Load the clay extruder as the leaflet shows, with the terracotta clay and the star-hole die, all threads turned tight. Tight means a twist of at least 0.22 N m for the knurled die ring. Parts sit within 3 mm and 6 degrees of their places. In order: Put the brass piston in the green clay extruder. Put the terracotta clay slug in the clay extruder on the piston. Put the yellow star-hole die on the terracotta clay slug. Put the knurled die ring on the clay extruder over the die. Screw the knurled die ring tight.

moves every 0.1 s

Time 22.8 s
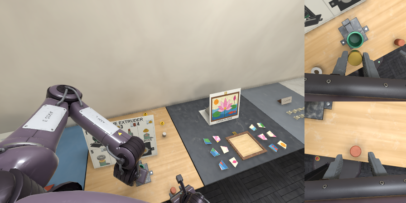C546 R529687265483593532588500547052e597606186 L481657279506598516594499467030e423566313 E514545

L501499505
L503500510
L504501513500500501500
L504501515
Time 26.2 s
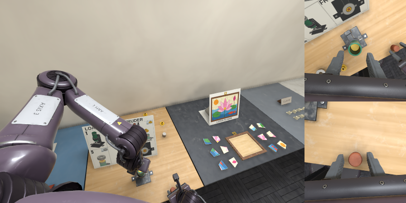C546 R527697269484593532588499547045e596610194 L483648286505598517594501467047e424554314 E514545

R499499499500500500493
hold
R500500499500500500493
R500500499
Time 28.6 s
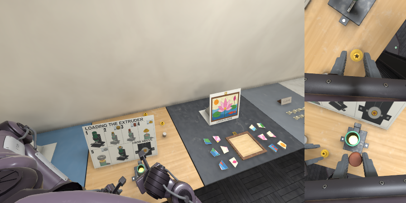C546 R490653279479594529581500559028e572625209 L461686260521596520569500428035e389578283 E514545

R490496505 L493521485502506498500e498515487
L498512492501504499500e499508491
R501499499 L502505497e500503496
Le499501498
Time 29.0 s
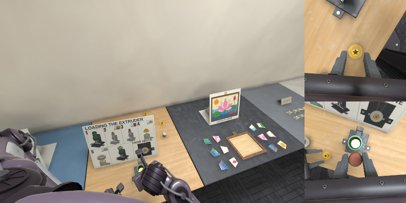C546 R489653280478593529580500559028e568625210 L460691257523595520565499424035e388583280 E514545

hold
hold
hold
R497500504
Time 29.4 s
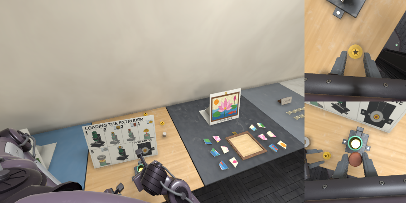C546 R488653280479593529580500559028e568625210 L460691257524595519565499424035e388582279 E514545

R494500509
R491500512501500499500
R490501513
R492502511
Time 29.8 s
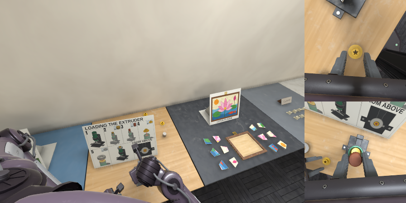C546 R484653286480593529580499559028e564626215 L460691257524595519565499424035e388582279 E514545

R495503506
R499504502
R501505500
R501507499
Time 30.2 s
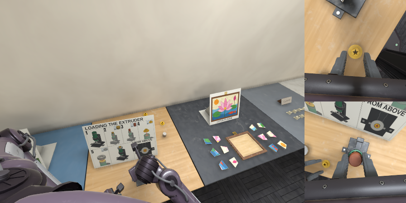C546 R483656287479593529580499559028e563626217 L460691257524595519565499424035e388583279 E514545

R501508499500501500500
R501509499
R500510498
R501510498
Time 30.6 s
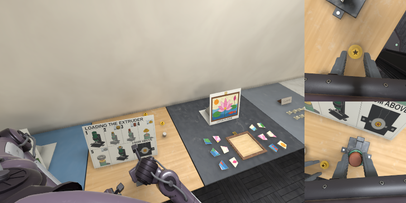C546 R483660287480593529581499559028e565626218 L460691257524595519565499424035e388582279 E514545

R501508499500500500518
R501505499
hold
R500500498
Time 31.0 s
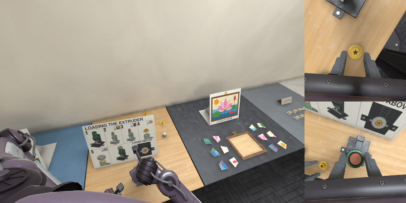C546 R483662287480594529581499559044e566626219 L460691257524595519565499424035e388582279 E514545

hold
hold
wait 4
R501499499
hold
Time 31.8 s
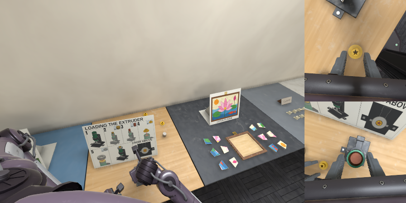C546 R483662287480593529581499559046e566626219 L460691257524595519565499424035e388582279 E514545

hold
R502492498 L501507499501500500500e501505497
R503484497 L502514499e503511494
R503477495 L503517499e503512494
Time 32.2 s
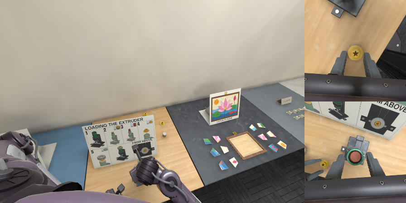C546 R484659287480593529581499559046e565626217 L460694257524595520565500424035e388585278 E514545

R503473495 L504517501501499500500e503512493
R503475496 L504513501e502509494
R502481497 L503507500500500500500e501505496
R501489497 L502503500
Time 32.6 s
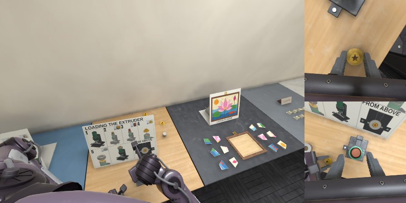C546 R484648285480593529581499559046e561627215 L461700258523595521566500425035e390589276 E514545

hold
hold
hold
L500499499500500500465
hold
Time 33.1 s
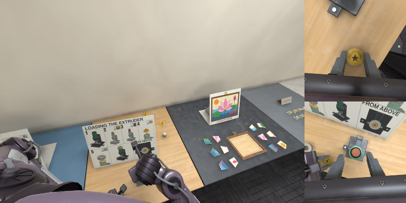C546 R484648285480593529581499559046e561627215 L461701258524595521566500425035e390589276 E514545

hold
hold
hold
hold
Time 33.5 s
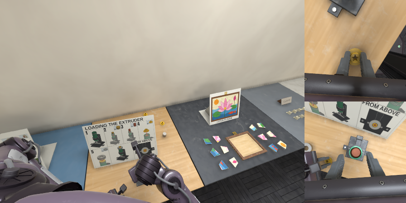C546 R485648285480593529581499559046e561627215 L461700258524595521566500425020e390589276 E514545

hold
hold
R503501497 L501496499
R507505493501500501500 L501488499e492493493
R515510487502500501500 L501477502500502500500e485484490
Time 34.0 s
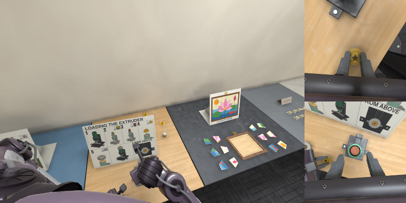C546 R486649284480593530581499559046e564626214 L462698258524595520566500425020e388588274 E514545

R524515480502500502500 L501466507500505500500
R530519476502500502500 L497460512500507500500
R533520475502500502500 L490461513500509501500
R534520475503500502500 L492464515500509500500
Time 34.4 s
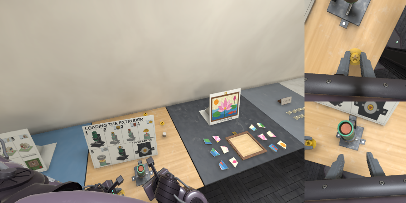C546 R500658273477591533581499559046e584620207 L459680264525595518556500417020e379573270 E514545

R533519473503499502500 L504465519500508500500
R533518473502499502500e559456514 L518466523500506500500
R532518471502500503500e546457507 L528467526500504500500
R530517469 L530470526500503500500
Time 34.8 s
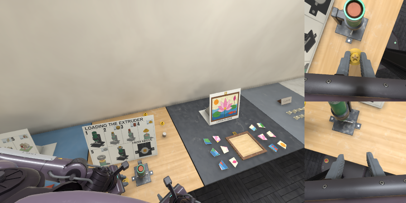C546 R514666261474589536581500559046e610602212 L467665275528595516549500413020e376564270 E514545

R526514468502500501500 L529473524
R518510472502500501500 L523478519500501501500
R512506481 L515486512
R506503489501500500500 L508492506
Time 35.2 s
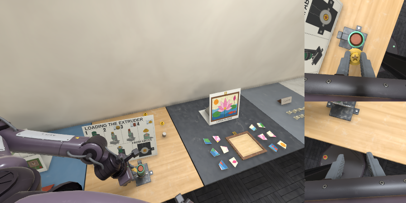C546 R521670251472588538581500559046e616593207 L476657283527595515548500412020e383568281 E514545

hold
hold
L499500498500501500500
R500500499
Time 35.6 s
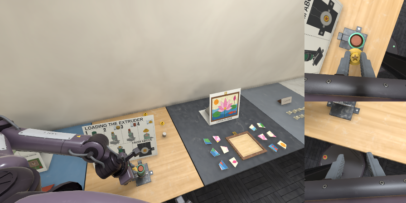C546 R521670251472588538581499559046e617593207 L476656283527595515547500412020e384569282 E514545

L500500499
L503500501
L509500503
L513501505
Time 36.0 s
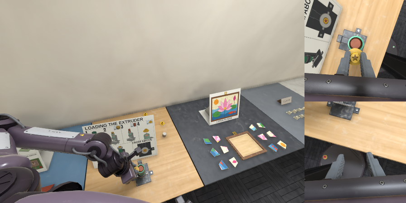C546 R521670251472588538581499559046e617593207 L479657284527595515547500412020e386570285 E514545

L515502507
L514503506e516506517
L511504504
L506504502
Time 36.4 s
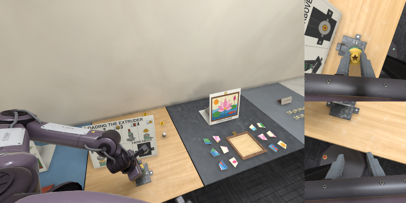C546 R521670251472588538581499559046e616593207 L484659287527595515547500412020e392573291 E514545

L502505499
L499506499
L499507499
L499506499500500500516
